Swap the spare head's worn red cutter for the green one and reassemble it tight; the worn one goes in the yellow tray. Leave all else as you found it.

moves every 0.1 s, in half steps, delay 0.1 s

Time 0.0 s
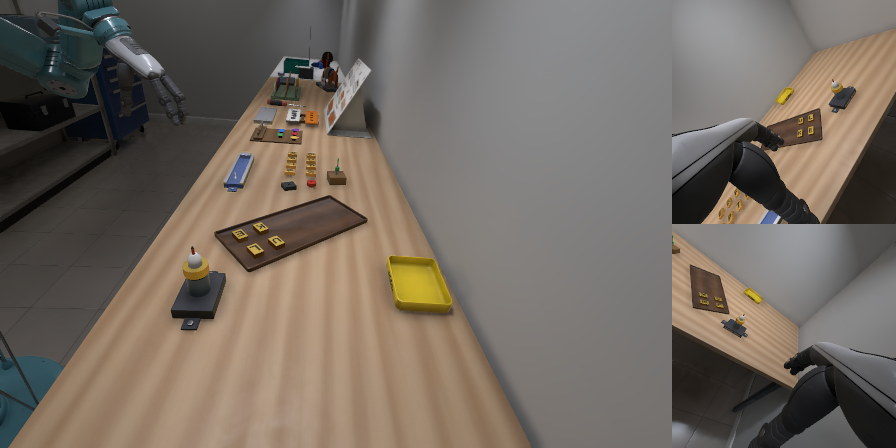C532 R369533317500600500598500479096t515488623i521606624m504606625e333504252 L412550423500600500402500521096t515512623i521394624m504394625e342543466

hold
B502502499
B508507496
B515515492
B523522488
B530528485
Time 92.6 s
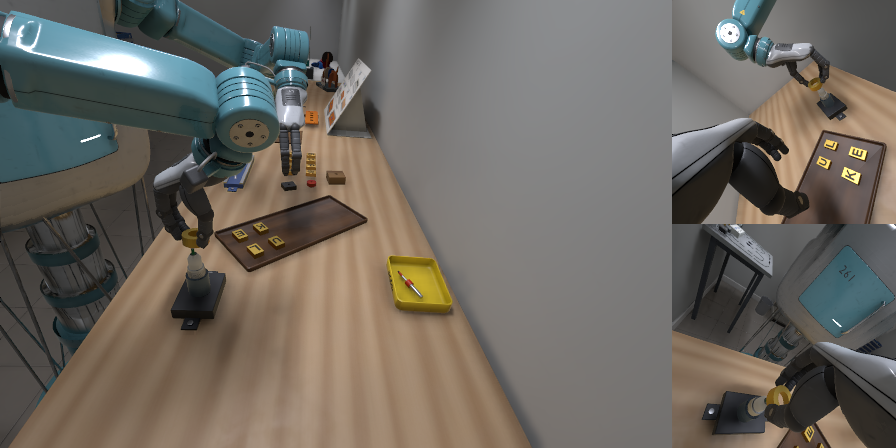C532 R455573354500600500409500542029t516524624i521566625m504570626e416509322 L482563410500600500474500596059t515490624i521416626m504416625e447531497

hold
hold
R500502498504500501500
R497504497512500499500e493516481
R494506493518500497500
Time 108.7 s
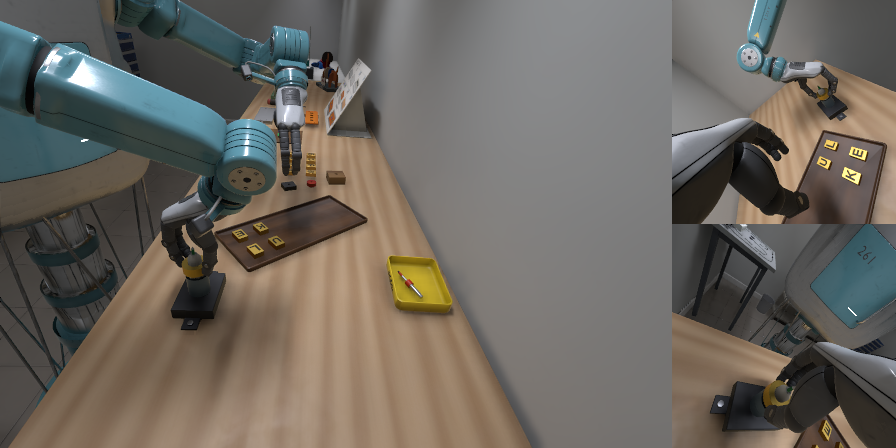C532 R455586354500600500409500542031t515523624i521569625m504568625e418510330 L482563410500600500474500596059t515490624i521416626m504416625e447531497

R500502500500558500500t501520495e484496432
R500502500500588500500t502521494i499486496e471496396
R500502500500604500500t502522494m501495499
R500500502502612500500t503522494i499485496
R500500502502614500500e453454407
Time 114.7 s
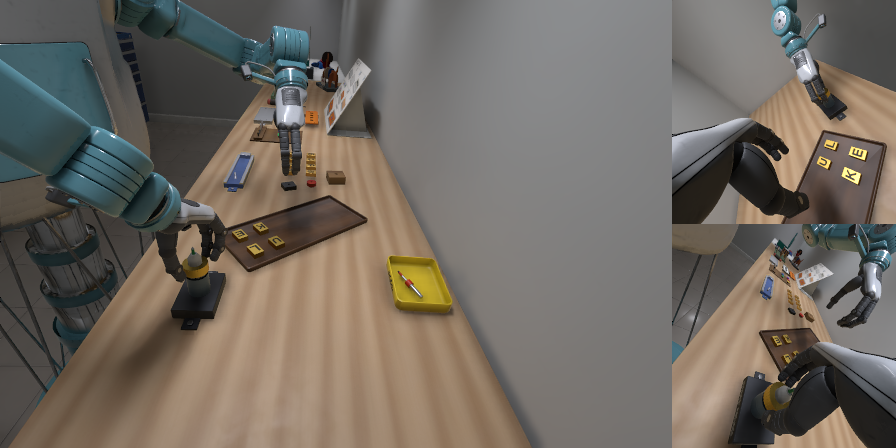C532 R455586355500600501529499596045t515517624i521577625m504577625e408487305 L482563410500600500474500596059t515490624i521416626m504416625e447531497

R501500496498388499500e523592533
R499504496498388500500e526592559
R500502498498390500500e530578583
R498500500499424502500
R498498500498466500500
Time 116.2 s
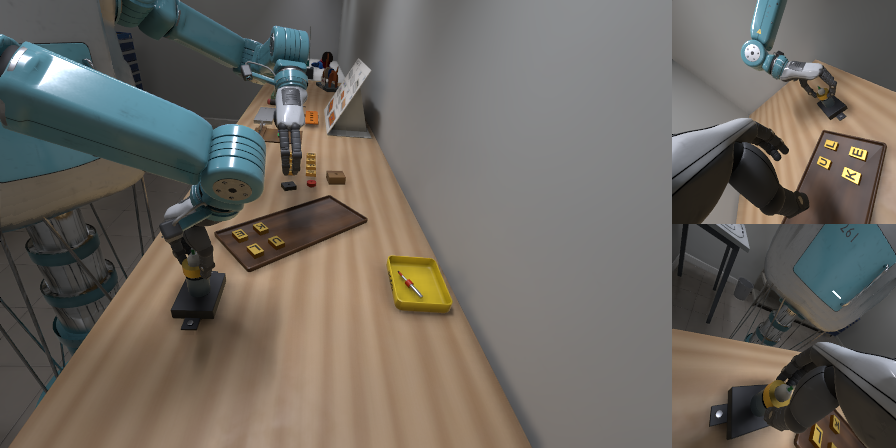C532 R455587354500600499427500569033t514522624i522571625m504569625e415509320 L482563410500600500474500596059t515490624i521416626m504416625e447531497

R499498502502616500500t504529490i499480494
R499498502502614500500i499480494m501491497
R499498502502614500500t504527491i498481494
R500498502502592500500t504525492i498483495m501492498
R500498502502554500500t505523494i499485496m500493498
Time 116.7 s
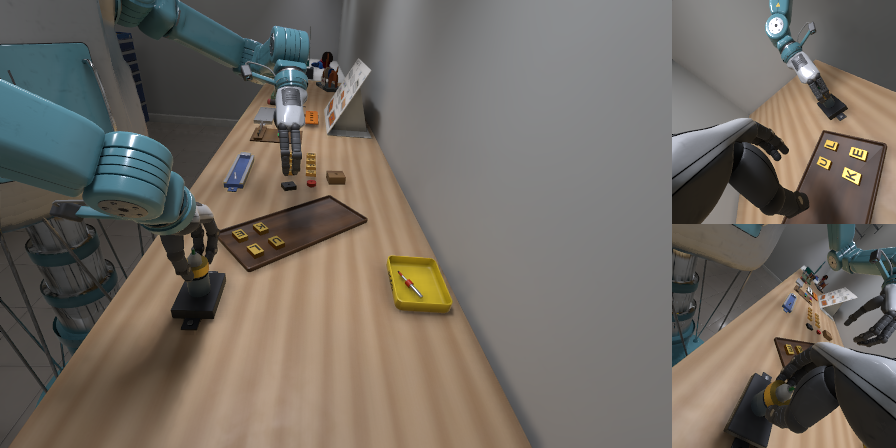C532 R455587354500600499520501598030t514524624i522569625m504568625e405496298 L482563410500600500474500596059t515490624i521416626m504416625e447531497

R500498502500528500500t505520495i499487497m500494498
R500498502500520500500t504518495i499488497m500495498
R500498502500520500500t504516497i499489498m500496499
R500498502500520500500t503514497i499490498
R500498502500518500500
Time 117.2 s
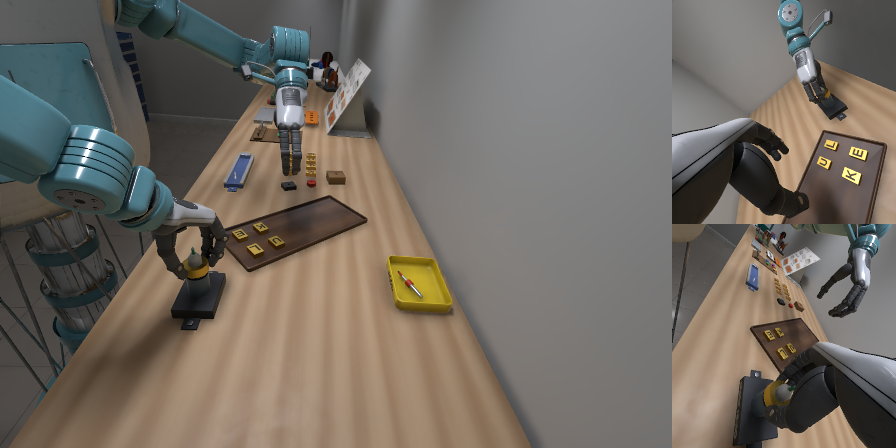C532 R455587354500600500552500586031t515524624i521570625m504569625e405488300 L482563410500600500474500596059t515490624i521416626m504416625e447531497

R500500502500518500500
R500500502500520500500t503514497i500491498m501497499
R500498502500520498500t503513497
R501498504501520498500
R501498504500530500500m500497499e502488508
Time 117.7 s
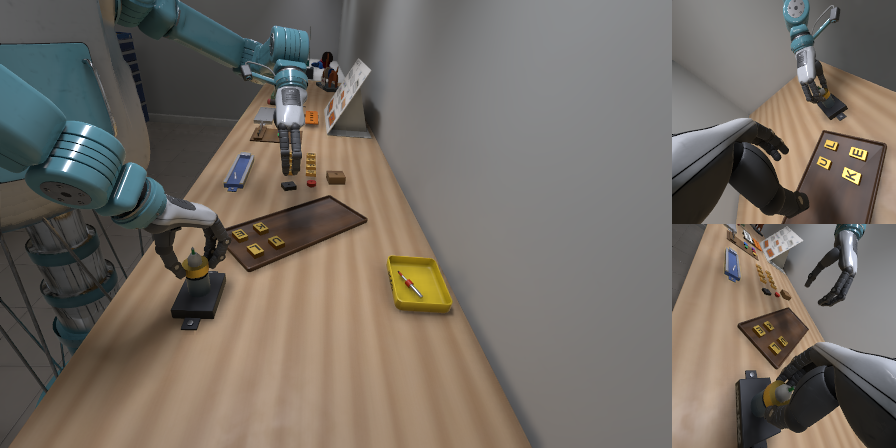C532 R455587354500600500566500575031t515523624i521569626m504569625e407483304 L482563410500600500474500596059t515490624i521416626m504416625e447531497

R501498504500564500500t504515497
R501500504498600500500e507502513
R500500502498614500500t505518496i499493498e508534500
R501500504500614500500t504517496e507578486
R501500504500614502500t505516497e507610488
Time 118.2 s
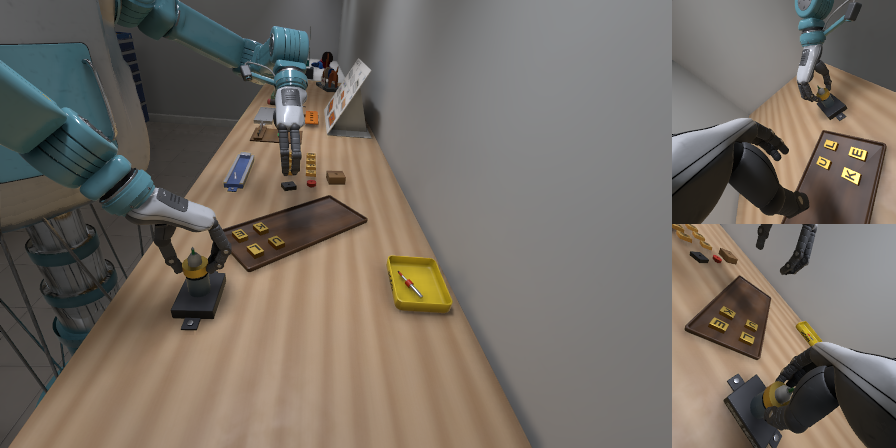C532 R455587354501600500598499521031t514522624i521568625m504568625e408484306 L482563410500600500474500596059t515490624i521416626m504416625e447531497

R500500502500610502500t505517496e507624504
R500500502500596500500i500491497m500497499e510600524
R499500502500574500500t503511498i500494498m500498499
R501500504500544500500t500502500i500498500m500499500
R501500504500520500500t499498500i499500500m500501500
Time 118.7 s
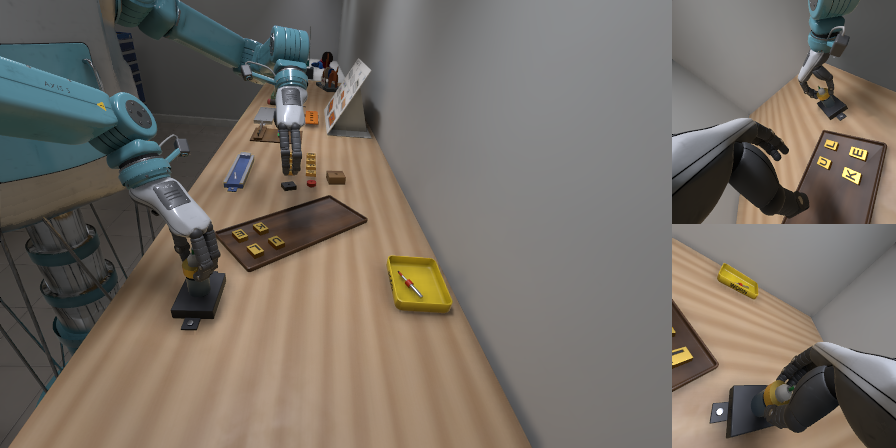C532 R455587354500600500579500438031t516524624i521570625m504569625e411508308 L482563410500600500473500596059t515490624i521416626m504416625e447531497

Rt499498500i499500500m500501500
Rt500497500i500501500m500502500
Rt500497500i500502500m500502500
Rt500495500i500506500m500506500
Ri500506500m501507500
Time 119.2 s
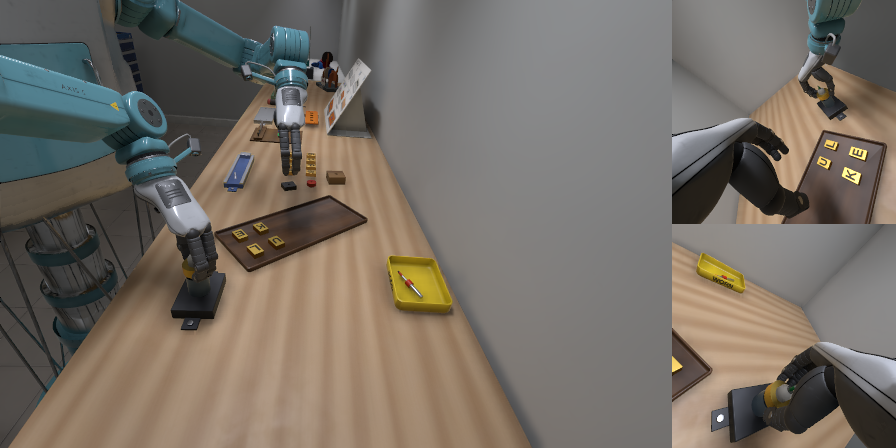C532 R455587355500600500573500431037t515520624i521572626m504572625e411510310 L482563410500600500474500596059t515490624i521416626m504416625e447531497

Ri500504500m501504500
Ri500501500
R502500500500476500500i500499500
R500500500500444500500
R500500498500416500500e465488437
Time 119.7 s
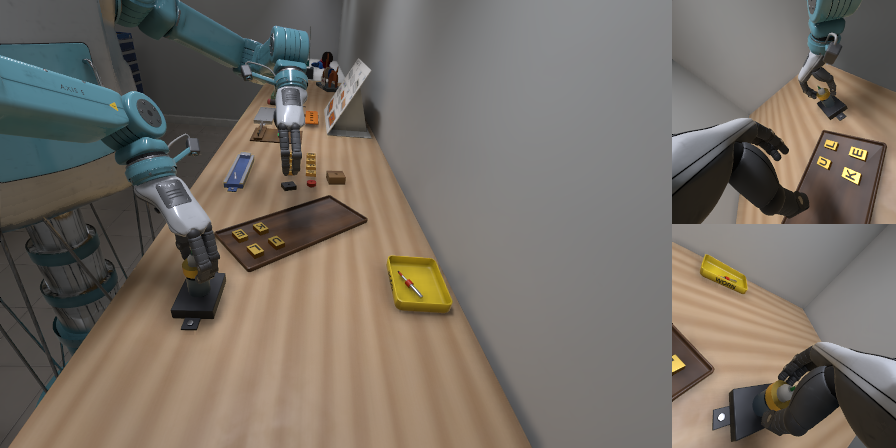C532 R455587355500600500577500436046t515516624i521577626m505577625e411509309 L482563410500600500474500596059t515490624i521416626m504416625e447531497

R500500498500398500500
R500500498500388500500
R498498499500386500500e468446455
R498500499502390500500
R500500500502398501500e515408525
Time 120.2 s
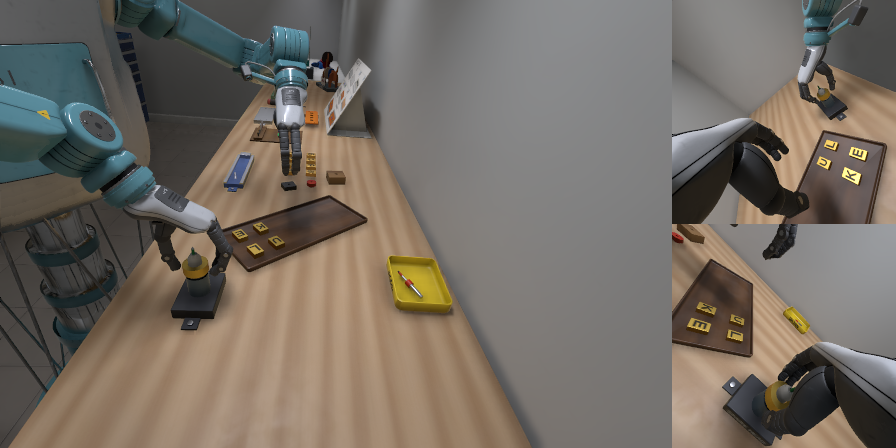C532 R455587355500600499598500520046t515516624i521577626m505577625e402502294 L482563410500600500474500596059t515490624i521416626m504416625e447531497

R502498500502416501500
R505494497500446500500
R503498497502468500500
R502500500502478500500
R500498502502480500500e509490518
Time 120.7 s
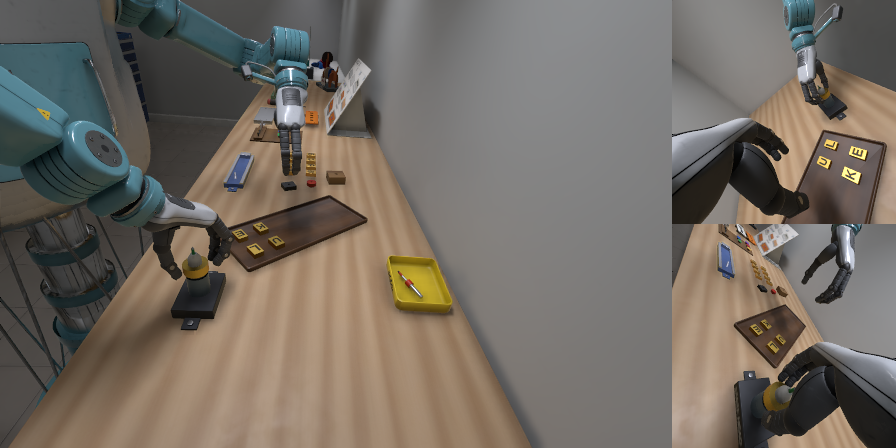C532 R455587354500600500567500575046t515516624i521577626m505577625e407484303 L482563411500600500474500596059t515490624i521416626m504416625e447531497

R500498502500480500500e506500509
R500502498498480500500e501508496
R498502499498480500500
R498502499498480500500
R502498500500480500500
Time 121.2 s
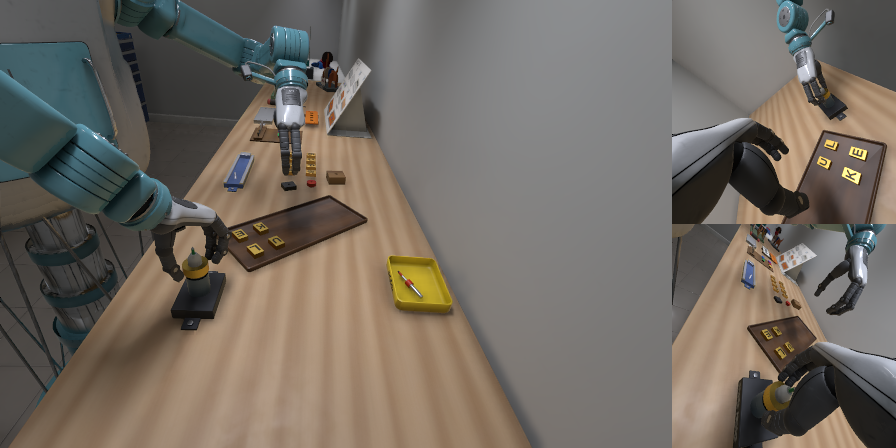C532 R455587354500600500552500586046t515516624i521577626m505577625e408484305 L482563410500600500474500596059t515490624i521416626m504416625e447531497

R502500500500480500500e502510500 Le500500500
R500500500500466500500
R500500502502432500500e508546498
R501498504502400500500e511576501
R499502496498388500500e517594518
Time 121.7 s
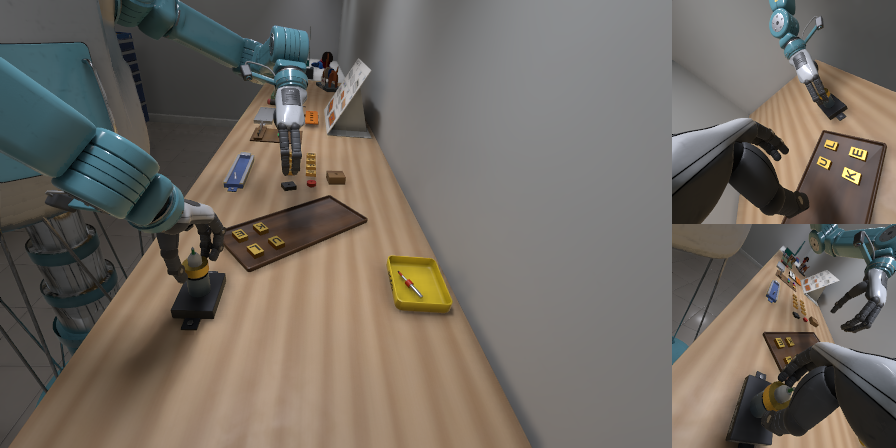C532 R455586355501600501521499598046t515516624i521577626m505577625e409488305 L482563410500600500474500596059t515490624i521416626m504416625e447531497

R500502494496386501500e522596546
R499504496498388500500
R500502498498404500500e528554584
R499498502498444500500e519516559
Re512486532
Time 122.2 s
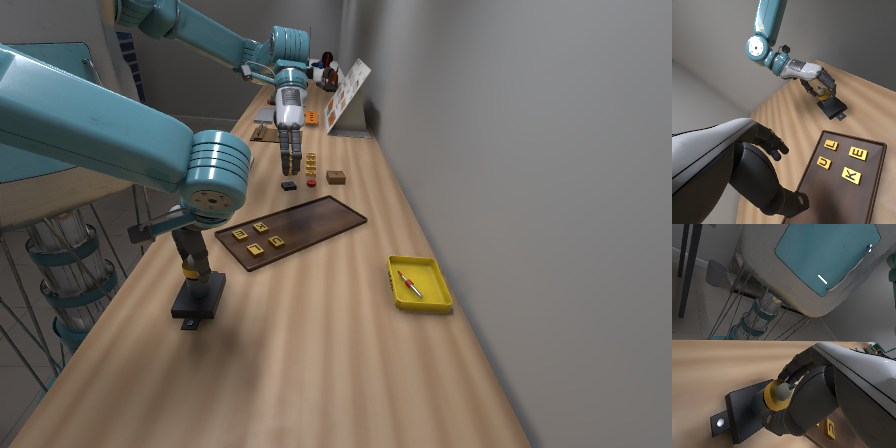C532 R455587354501600500431500573046t515516624i521577626m505577625e415509318 L483563410500600500474500596059t515490624i521416626m504416625e447531497

R500498500500498500500e512474522
Re509476520
R500500502e510478522
Rt500501500i500498500e508478523
R500500500500482500500t500505500i500494500m500495500
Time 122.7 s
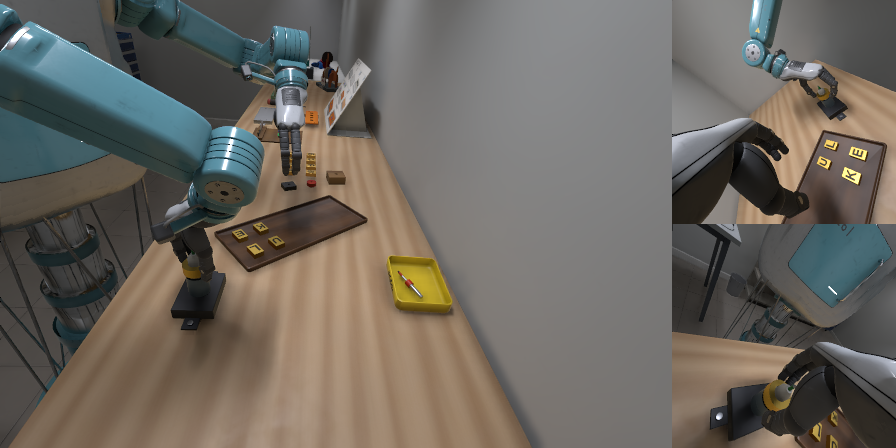C532 R455587354500600500426500567046t515516624i521577626m505577625e417504325 L482563410500600500474500596059t515490624i521416626m504416625e447531497

R500500500500452500500e506526540
R500502502500450500500t500505500i500494500m500495500
R500500500500470500500t500504500i500495500m500495500e503524518
R500500498498508500500t500504500i500499500m500495500
R499502496498548500500t500499500i500497499m499500500e485504436
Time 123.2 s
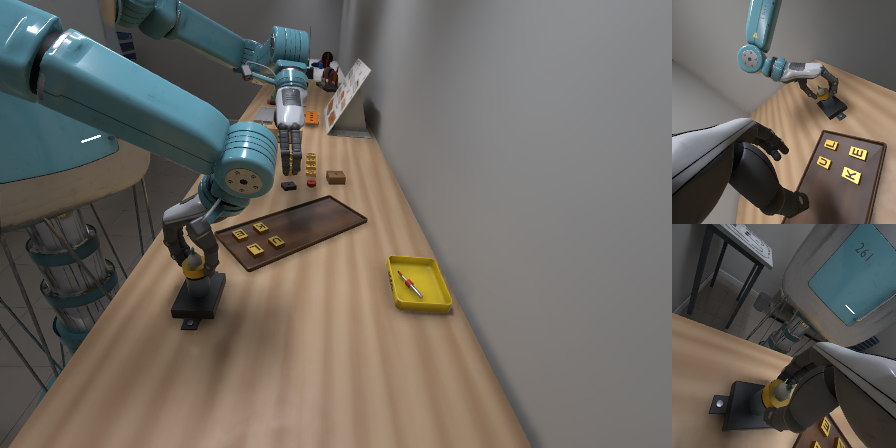C532 R455587354500600501410500544035t515521624i521571626m505571625e418508332 L482563411500600500474500596059t515490624i521416626m504416625e447531497

R500502498500582500500t502514497i500488497m500497499e475496395
R502500500502602500500t504526492i500481494m500493497
R502498500500612498500t504531490i499479494m500491497
R500498502500616500500t504529491i499479494m500491497
R500496502502616500500t503526492
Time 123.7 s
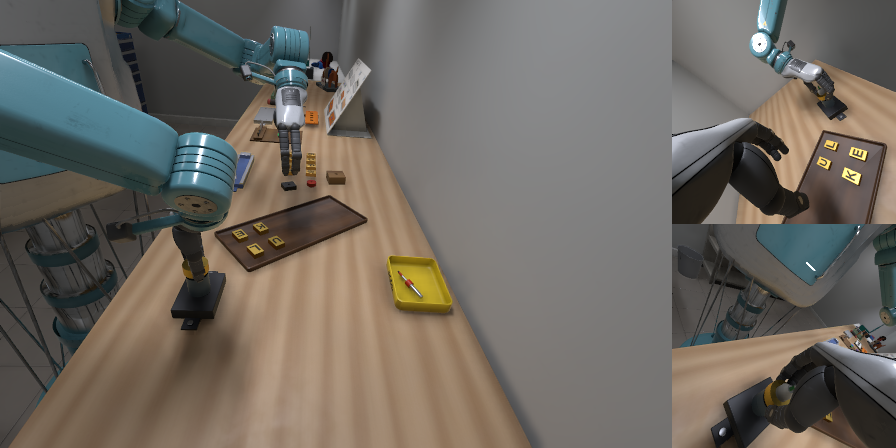C532 R455587354500600499460501591030t515524624i522569625m504569625e412505309 L482563410500600500474500596059t515490624i521416626m504416625e447531497

R500496502502614500500t503524493i499482495m500493498
R500498502502592500500t503521494i498485495m500495498
R500498502502558500500t503517496i498488497m500496499
R502498501500532500500t503514497i499490497m501497499
R502498500500524498500t503512497i499491498m501498499
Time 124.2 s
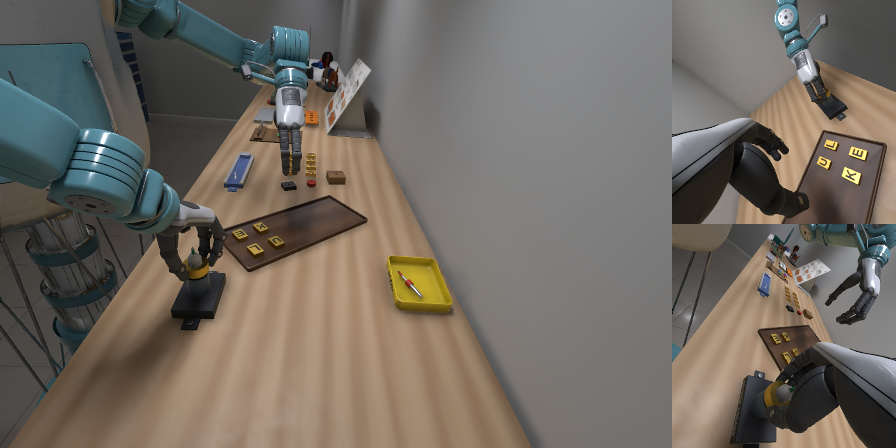C532 R455587354500600500542500591030t514523624i521568625m504568625e405491299 L482563410500600500474500596059t515490624i521416626m504416625e447531497

R500498500500522498500t503511498i500492498
R500498500500522500500t502507499i499494499m500499500
R500498500500524500500t503510498i499493498
R500498502500524500500t503512498i499492498m500498499
R500496502502522500500
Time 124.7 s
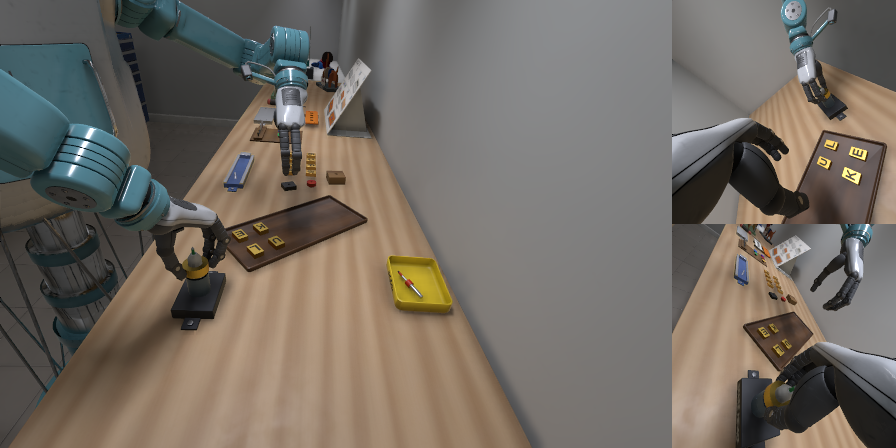C532 R455587354500600500561500579032t515522624i521569626m504569625e407485302 L482563410500600500474500596059t515490624i521416626m504416625e447531497

R500498502500526500500e502484510
R503498503500556500500t503513497i500491498
R503498503500592500500t503515497i500490498m500497500e504502509 Le500500500
R502498501498610500500t503518496m500497500e500538485
R500500502498614500500t504520495i499490497e500580475
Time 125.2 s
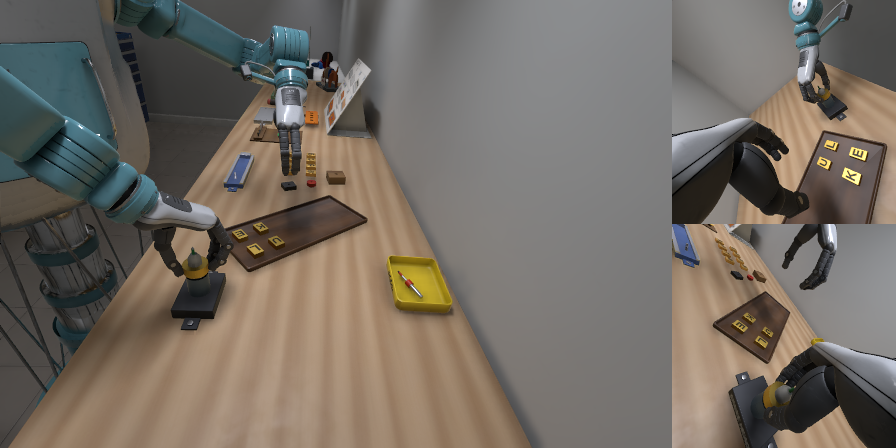C532 R455587355501600501589499546032t515521625i521567625m504568624e408483306 L482563410500600500474500596059t515490624i521416626m504416625e447531497

R500500502500614500500t504518496i499491497e502612483
R499498502500612500500t504516497i499492498e505626503
R498500500500600502500t504514497m500498499
R499500502500582502500t503511498i500493498m500498499
R500498502500554500500t500503499i500497499m500499499
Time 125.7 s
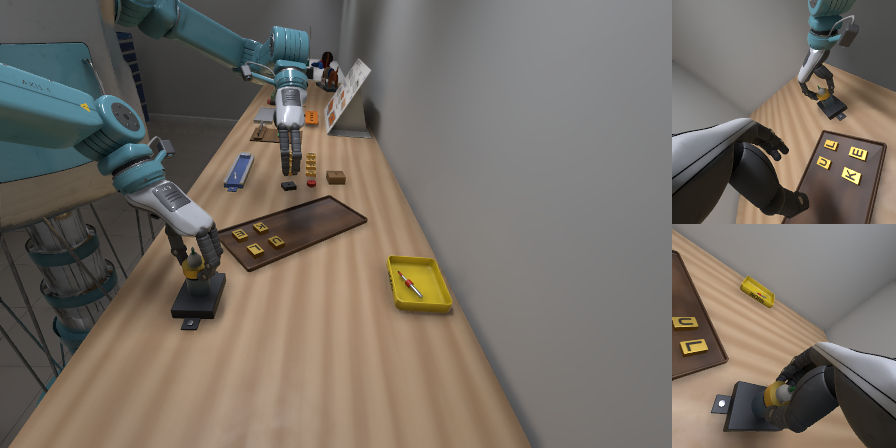C532 R455587354500600500588500452031t515523624i521569626m504569625e409507305 L482563410500600500474500596059t515490624i521416626m504416625e447531497

R500500502500526500500t499499500i500499500m500499500
Rt499498500i499500500m500501500
R499500502500502500500t500498500i500501500m500501500
Rt500497500i500502500m500502500
Rt500495500i500505499m500506500
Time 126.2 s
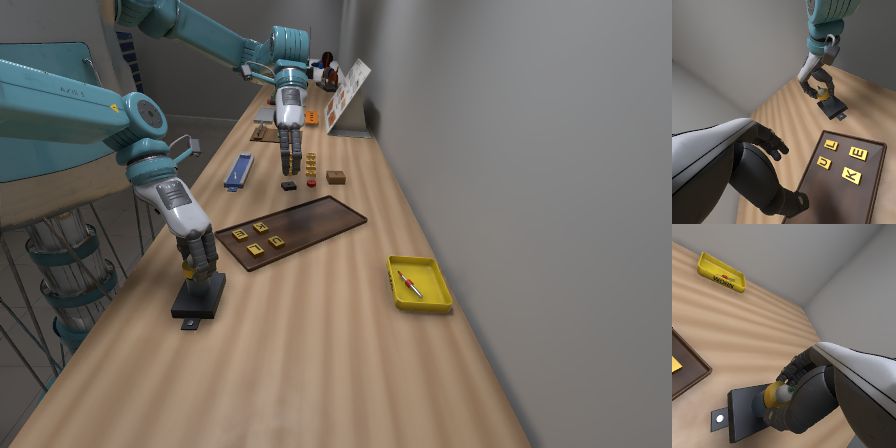C532 R455587354500600500573500432035t514521624i521571626m504570625e411511309 L482563410500600500474500596059t515490624i521416626m504416625e447531497

Ri500507499m500507500
Rt501498500
Ri500502500m500502500
R502500500500486500500
R502500500500454500500
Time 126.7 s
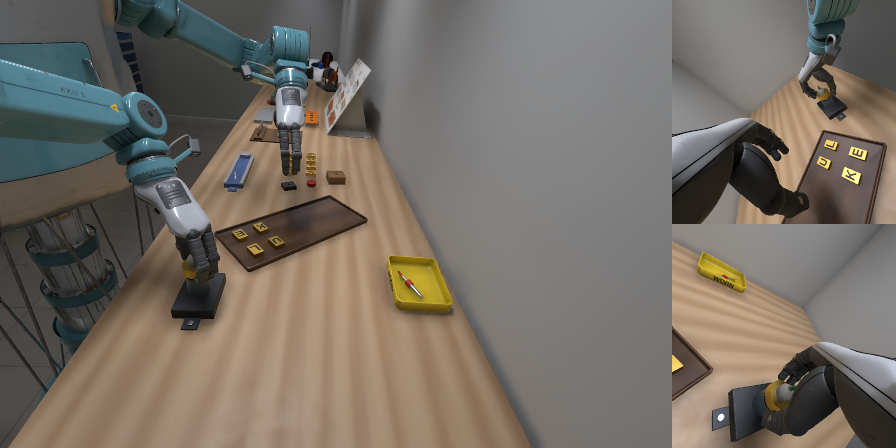C532 R455587355500600500573500432046t515517624i521578625m504578625e411511309 L482563410500600500474500596059t515490624i521416626m504416625e447531497

R500500498500424500500e469486442
R498500499500402500500
R498500499500390500500
R500498500502386500500
R500500500502388500500e480440472
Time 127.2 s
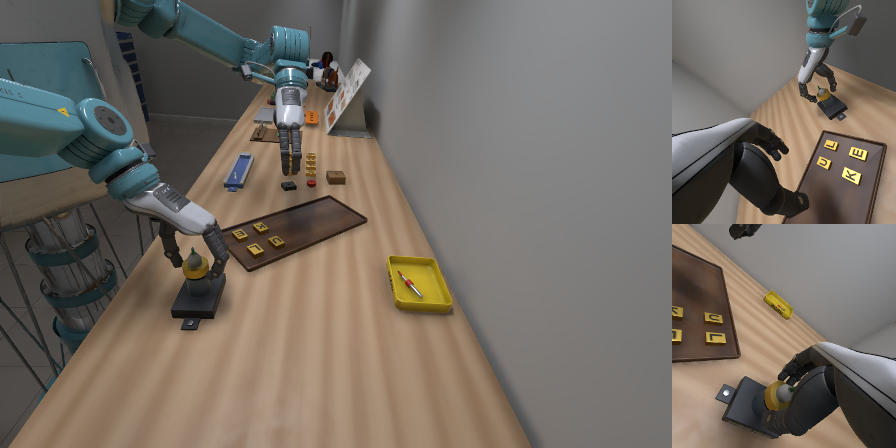C532 R455587354499600499600501493045t515517624i521577625m504577625e403506296 L482563410500600500474500596059t515490624i521416626m504416625e447530497

R500500500502396500500e509414512
R500498500502408500500
R503496497502436500500
R505496497500464500500
R502498500500478500500
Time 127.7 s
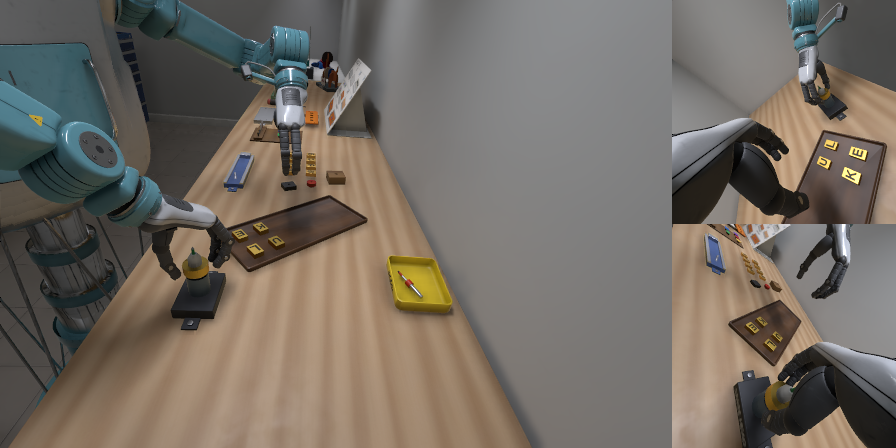C532 R455587354501600500571500570045t515517624i521577625m504577625e405487300 L482563410500600500473500596059t515490624i521416626m504416625e447531497

R500498502500480500500e513484526
R500500502500480502500e506498509
R500500498500480502500
R497502497498480500500
R500502498500480500500
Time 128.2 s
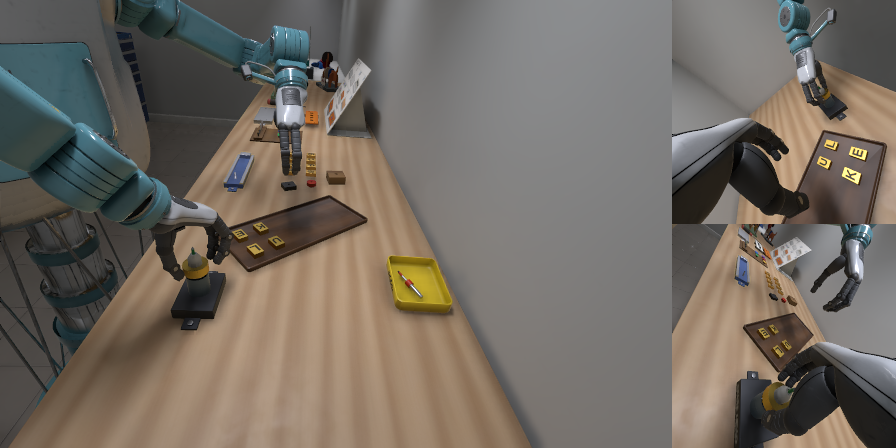C532 R455587355500600500556500583045t515517624i521577625m504577625e408484305 L482563410500600500474500596059t515490624i521416626m504416625e447531497

R500500500500478500500
R500500500500478500500e501510498 Le500500500
R500500500500474500500
R500500502500442500500e503536495
R501498504500408500500e511564503
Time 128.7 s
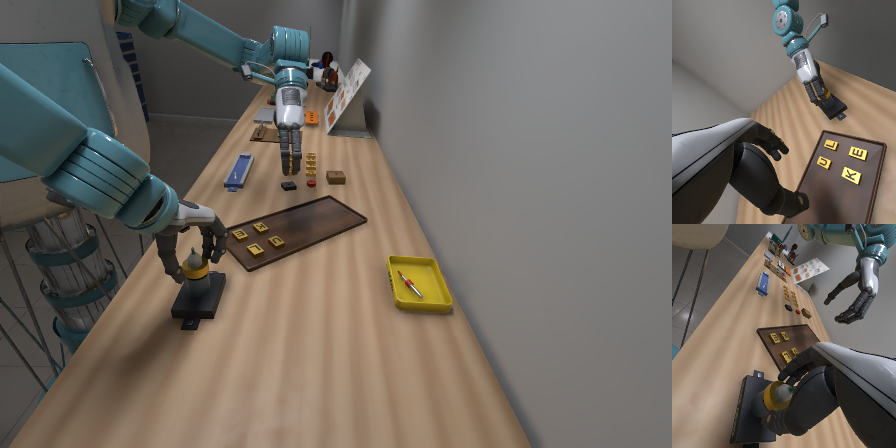C532 R455587354500600500538500592045t515517624i521577625m504577625e408486305 L482563410500600500474500596059t515490624i521416626m504416625e447531497

R501502498500392500500e516588514
R501502496500388500500e522596538
R499502496498386500500e528586567
R500500498498394500500
R498500500498432500500
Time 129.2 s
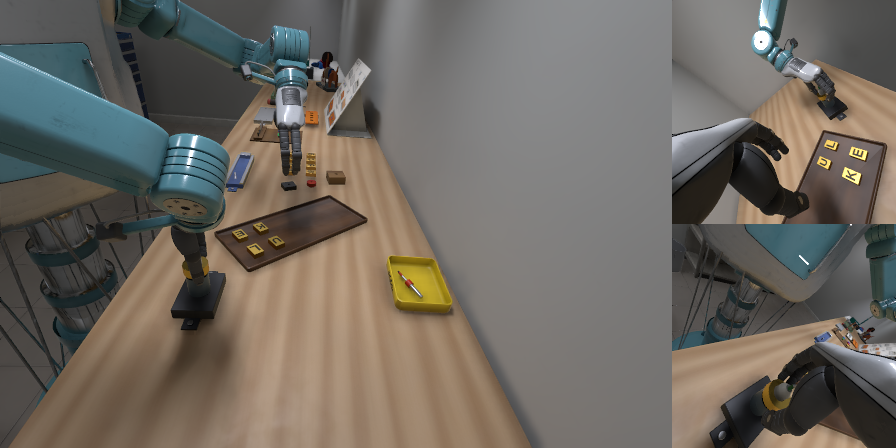C532 R455587354501600501449500586045t515517624i521577625m504577625e413506312 L482563410500600500473500596059t515490624i521416626m504416625e447531497

R499498502498472500500e511496536
Re510478522
R500500500500500500500e510474522
Re507476521
Re508478523
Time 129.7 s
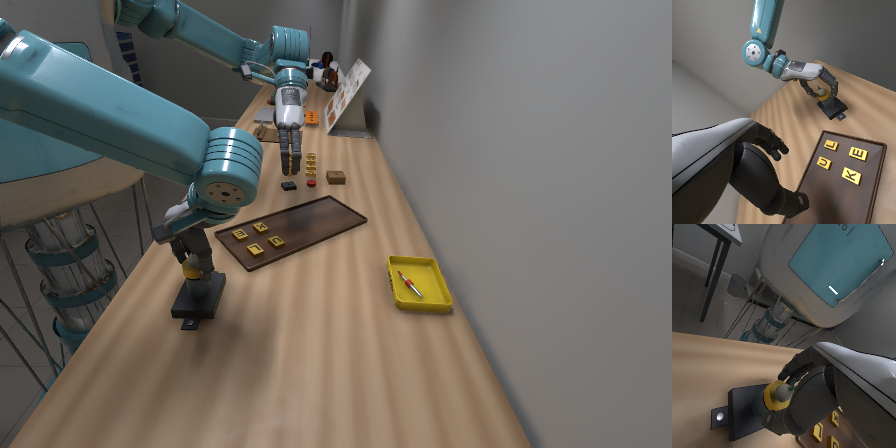C532 R455587354500600500425500567045t515517624i521577625m504577625e417506323 L482563410500600500474500596059t515490624i521416626m504416625e447531497

R500498500500490500500t500505500i500496500m500496500
R500498500500462500500i500495500m500495500
R502500500500448500500t500505500m500495500e504534540
R500502502500462500500t500504500i500495500m500495500
R500502500498496500500t500504500i500495500m500495500e497514497
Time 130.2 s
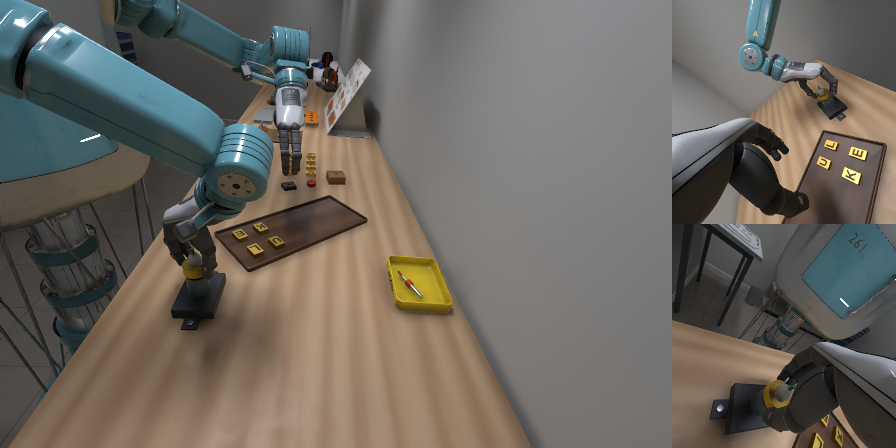C532 R455587354500600500413500549037t515521624i521573625m504573625e418507331 L482563410500600500474500596059t515490624i521416626m504416625e447531497

R500500498498536500500t500504500i500501500e489504451
R500502498500572500500t501510498i500494499m500498499e478498407
R500502498500596500500t503523493i499485496m501494497
R500500500500610500500t504530490i499480494m501492497
R498498500502616500500t504526491i499482494
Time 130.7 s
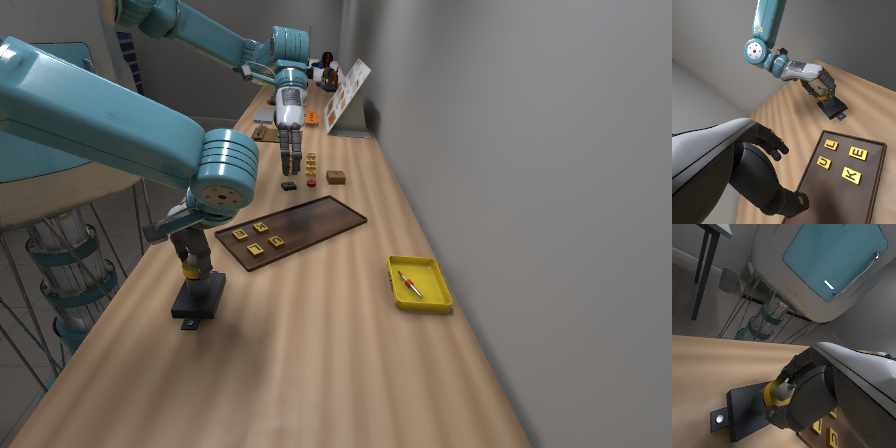C532 R455587354500600499437500578031t514524624i521571625m504569625e415507317 L482563410500600500474500596059t515490624i521416626m504416625e447531497

R496498501502616500500i499481495m500491498
R497498503502614500500t505524493m500492498
R499498502502602500500t505523493i499484496
R499498502502570500500t505521494i499486496m500494498
R499498502500540500500t505518495i499489497m500496498
